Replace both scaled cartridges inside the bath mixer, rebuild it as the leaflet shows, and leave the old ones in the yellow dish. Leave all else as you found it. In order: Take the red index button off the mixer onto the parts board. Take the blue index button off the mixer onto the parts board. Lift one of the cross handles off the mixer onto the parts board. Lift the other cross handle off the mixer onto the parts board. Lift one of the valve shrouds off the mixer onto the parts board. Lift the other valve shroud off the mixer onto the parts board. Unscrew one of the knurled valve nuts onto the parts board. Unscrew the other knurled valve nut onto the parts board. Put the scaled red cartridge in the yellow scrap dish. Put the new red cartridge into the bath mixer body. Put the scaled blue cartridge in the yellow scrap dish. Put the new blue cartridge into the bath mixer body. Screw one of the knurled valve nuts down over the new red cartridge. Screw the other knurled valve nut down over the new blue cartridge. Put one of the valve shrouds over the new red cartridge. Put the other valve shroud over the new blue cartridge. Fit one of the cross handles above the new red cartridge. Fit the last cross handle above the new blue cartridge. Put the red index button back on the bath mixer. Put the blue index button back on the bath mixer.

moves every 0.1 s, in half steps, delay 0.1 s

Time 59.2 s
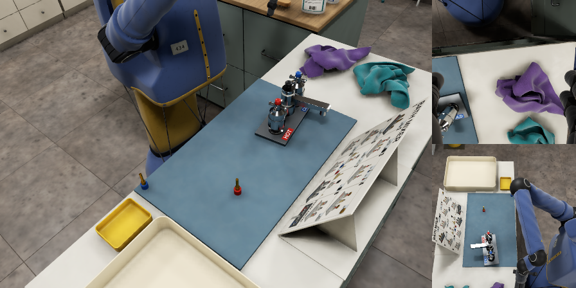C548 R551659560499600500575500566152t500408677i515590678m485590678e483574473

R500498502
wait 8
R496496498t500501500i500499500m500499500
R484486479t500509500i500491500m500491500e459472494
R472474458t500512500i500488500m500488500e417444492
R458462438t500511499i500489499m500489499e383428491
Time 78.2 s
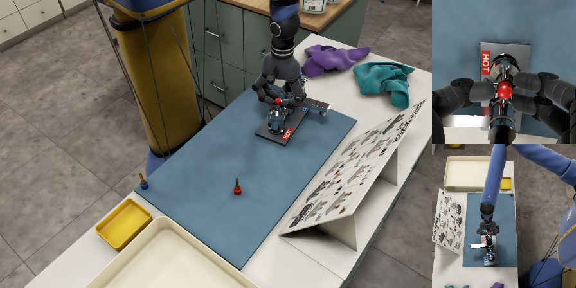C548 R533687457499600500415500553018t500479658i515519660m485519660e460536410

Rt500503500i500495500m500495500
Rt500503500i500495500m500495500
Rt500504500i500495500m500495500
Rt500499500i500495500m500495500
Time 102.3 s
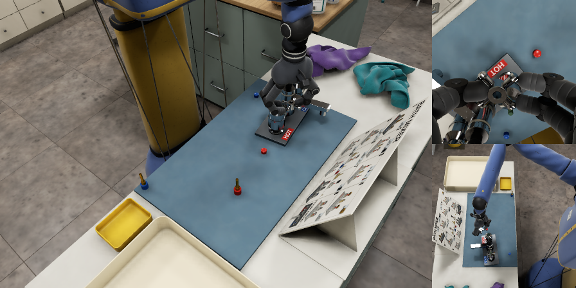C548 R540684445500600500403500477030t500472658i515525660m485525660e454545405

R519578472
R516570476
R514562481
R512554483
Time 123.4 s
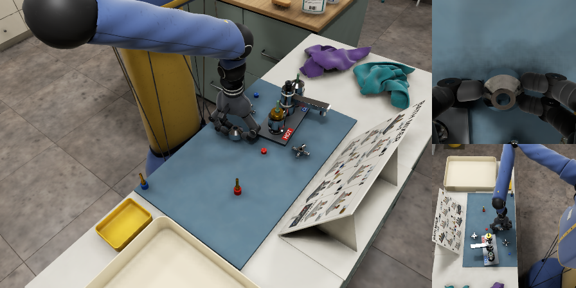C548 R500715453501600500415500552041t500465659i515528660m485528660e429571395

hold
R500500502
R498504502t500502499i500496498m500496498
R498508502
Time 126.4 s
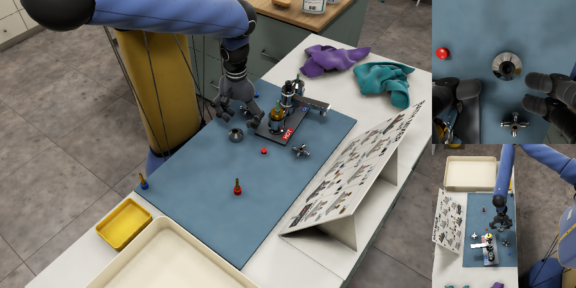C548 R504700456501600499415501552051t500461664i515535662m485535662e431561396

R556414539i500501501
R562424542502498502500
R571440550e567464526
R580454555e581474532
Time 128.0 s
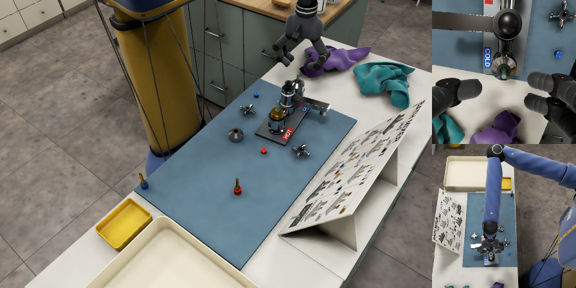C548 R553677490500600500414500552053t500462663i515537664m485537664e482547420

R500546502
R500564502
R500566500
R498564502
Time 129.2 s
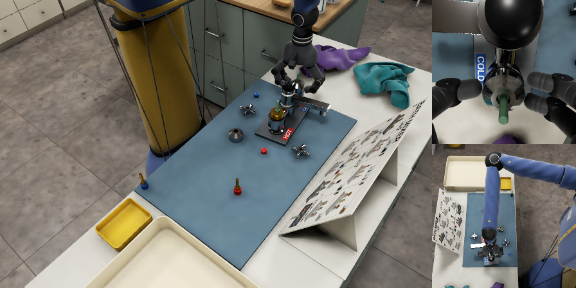C548 R553699490501600501415500552053t500462663i515537664m485537664e485563420

Rt500505496i500495496m500495496
hold
Rt500497501i500496499m500497499
Rt500496502i500495500m500495500
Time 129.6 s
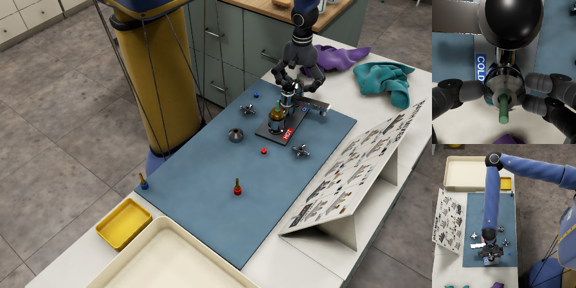C548 R553699490501600500415500552045t500466659i515533660m485533660e485563420

Ri500495500m500495500
Ri500495500m500495500
Rt500501500i500499500m500499500
Rt500504498i500499499m500499499
Rt500506497i500498499m500498499
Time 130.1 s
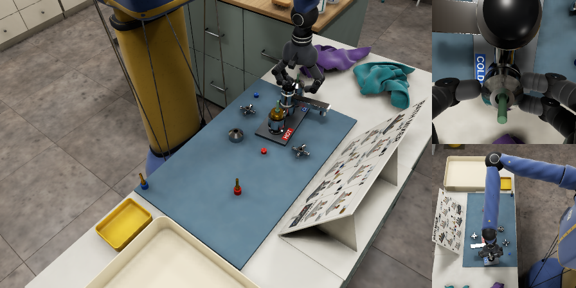C548 R552699490501600500415500552044t500462661i515528660m485528660e485563420

hold
R500494504i500497499m500497499
R500478504
R500460502
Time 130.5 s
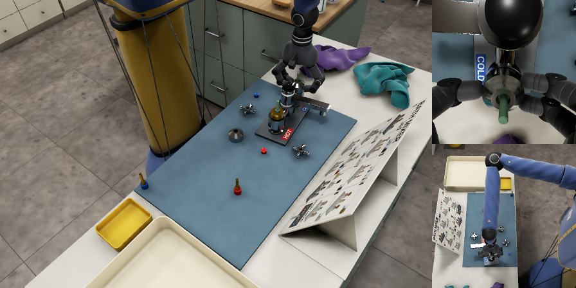C548 R553699490501600501415500552041t500465659i515528660m485529660e485563420

R500444502
R500432504
R500422502
R498418496
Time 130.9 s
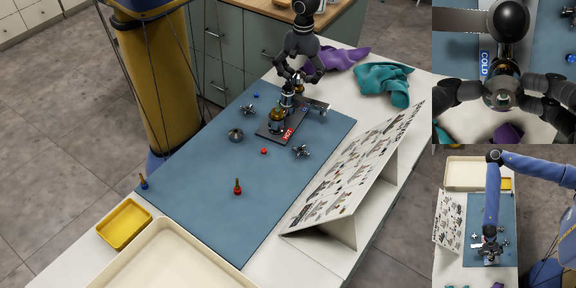C548 R552686490501600500415501552041t500465659i515528660m485529660e482553419

R485420473e463442487
R469432447
R457458424
R447484411500500502500
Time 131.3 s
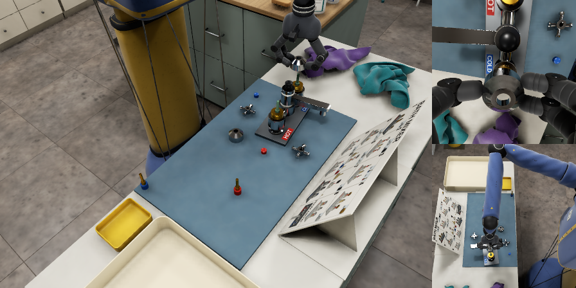C548 R549672483501600500415501553041t500465659i515528660m485529660e474544416

R447502407e414496458
R451514410
R452528414
R452540418
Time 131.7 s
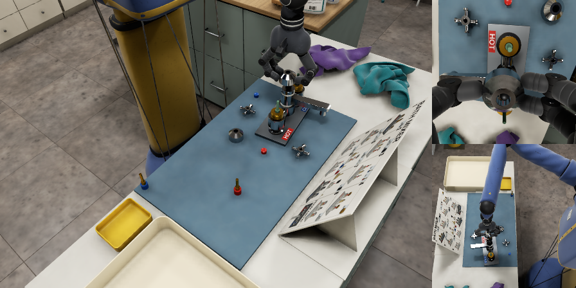C548 R538671462501600501415500552041t500465659i515528660m485529660e456543406

R457556424e439534472
R459568432e450538477
R464576439
R466578443
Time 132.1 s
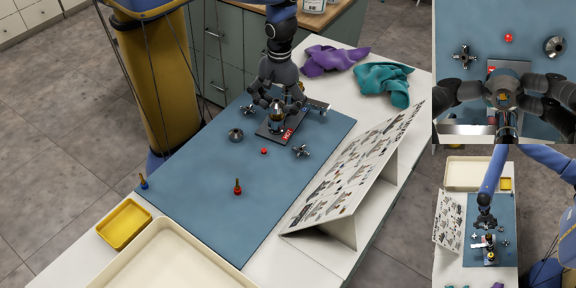C548 R529684445500600501415500552041t500465659i515528660m485529660e443550400

R469574449
R469568451
R474560458e473538490
R477552464e481528494
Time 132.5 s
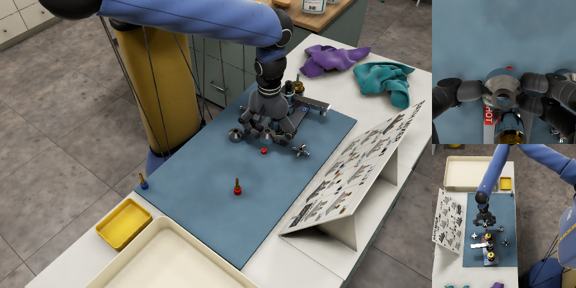C548 R523701432500600501415500552041t500465659i515528660m485529660e435560397

R483544469e485526495
R485536473t500502499m500496498e484530496
R488528481e484526496
R489520485e490514497
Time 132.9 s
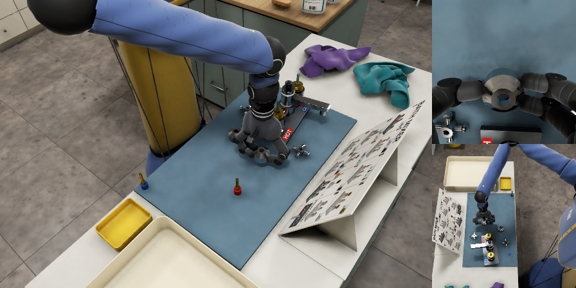C548 R519712424500600501415500552041t500465659i515528660m485528660e432566395

Re494510499
hold
R500498504
hold
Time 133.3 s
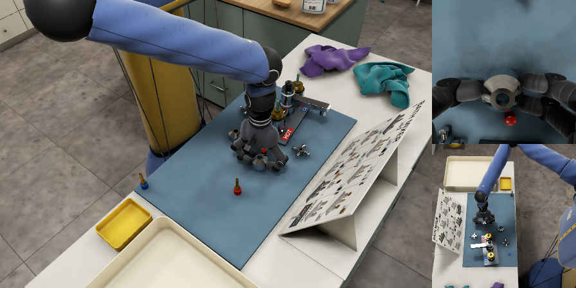C548 R517715422500600500415500552041t500464659i515528660m485528659e430568395

hold
R500502502
R500506502
R500508502
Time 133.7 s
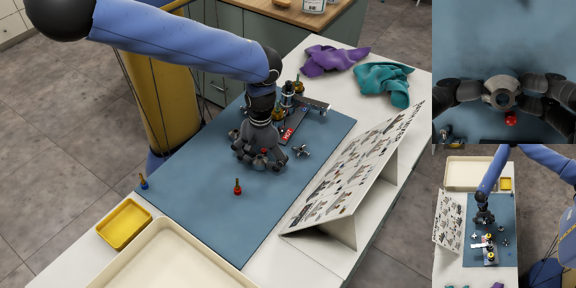C548 R517715422500600500415500552041t500464659i515528660m485528659e430568395

R500508502
R500506504
R500504504
R500504502
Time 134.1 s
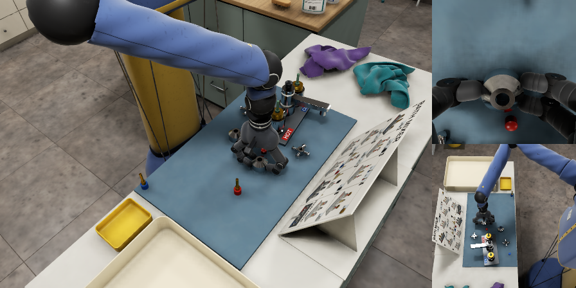C548 R517717422500600500415500552041t500464659i515528660m485528659e431570395

R498504502
R498502502
R500496502
hold
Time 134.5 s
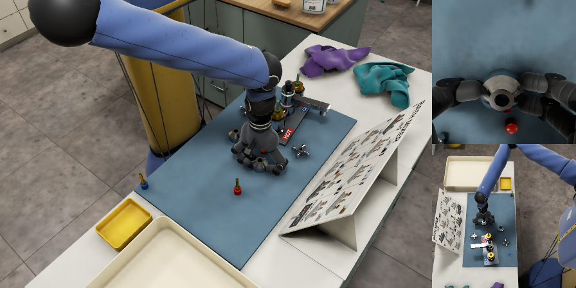C548 R517718422500600500415500552041t500464659i515527659m485527659e431571395

hold
Rt500504499i500497498
hold
hold
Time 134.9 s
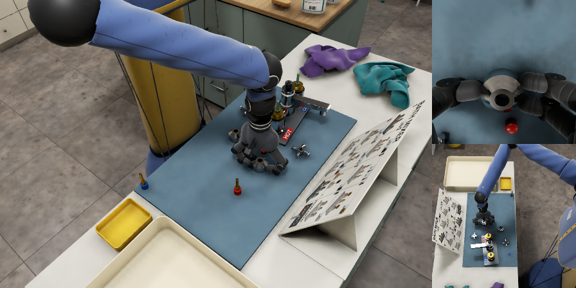C548 R517718422500600500415500552041t500464659i515527659m485527659e431571395

Rt500503500i500498500m500498500
Rt500501500i500499500m500499500
Rt500499500i500501500m500501500
R500498504t500498502i500502500m500502500
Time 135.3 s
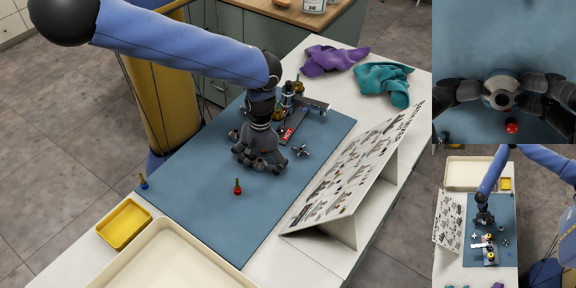C548 R517718422500600500415500552044t500462660i515529659m485529659e431571395

Rt500499502
hold
R498494502
R498478502
R500460504t500505497i500503501m500503501
R502444504500504500500
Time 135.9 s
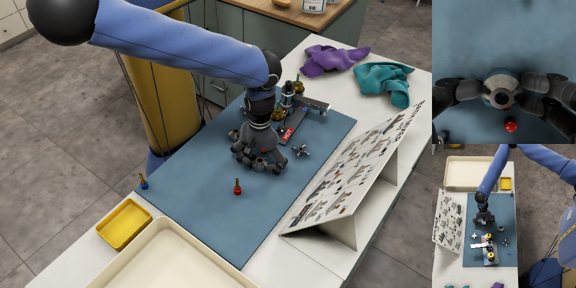C548 R517717422500600500415500552045t500462661i515529659m485530659e430570395

R503436508500512500500
R510432519500522502500i500501500m500501500
R515432533500530502500e513468505
R522430546500534500500
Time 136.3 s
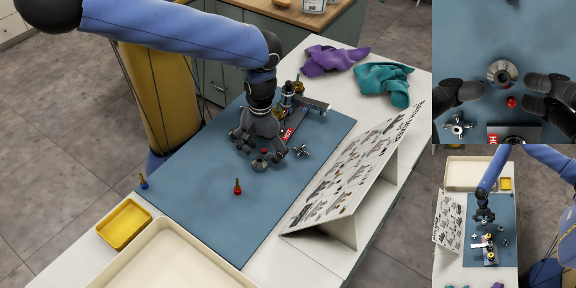C548 R518704424501600500420500560043t500466658i515532660m485532660e428563395

R525434556500536502500
R528436562500536502500
R528438562500536502500
R528442560500536502500
